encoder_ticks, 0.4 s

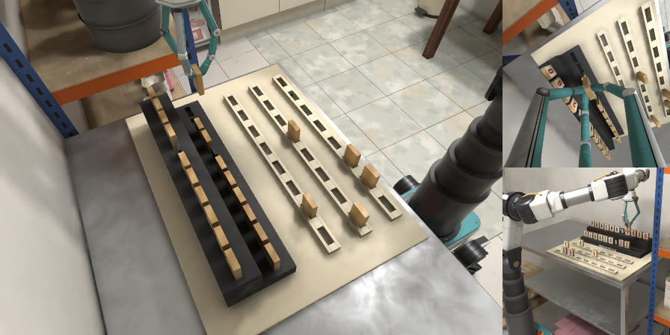R joints 116 54 -113 74 -75 86 77, 618 -344 1026, 5 5 -100, -52 86 1, 6, tips 0 -8 197, 13 9 200, -5 0 197. Torso joints 337. Base. Camera 749 209 1457, -23 -53 -81, -89 46 -5
3364,2658,763,2894,1197,3025,2920,6,0,-8,197,13,9,200,-5,0,197,337,0,0,2048

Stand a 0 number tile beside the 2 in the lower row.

3259,2654,757,2837,1176,2926,2864,0,0,1,194,-4,-4,193,8,-4,192,337,0,0,2048
